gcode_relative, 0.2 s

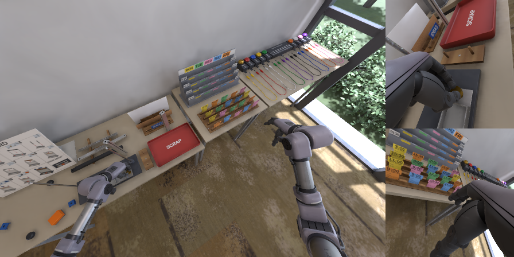R 500 -398 285, 0 0 -100, 100 0 0, 96, tips 15 -12 123, 26 105 124, 5 106 125, -16 106 122, -40 102 103. L 347 411 52, 1 0 -100, -93 36 -1, 7, tips 21 -37 123, 22 -60 124, 5 -58 124, -12 -43 56, -28 -40 51. Base. Head 0 63. Camera 223 1 885, 45 0 -89, 0 -100 0

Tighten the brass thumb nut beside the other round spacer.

T2 G91 G1 X-0.7 Y-1.2 Z-0.4 A0.1 B0.3 C1.4 S0.0
T2 M100 (thumb) -1.0 7.1 3.9
T2 M100 (index) 0.5 -4.8 1.5
T2 M100 (middle) 0.0 -4.7 1.6
T2 M100 (ring) -0.2 1.2 2.6
T2 M100 (little) -0.3 0.3 2.2
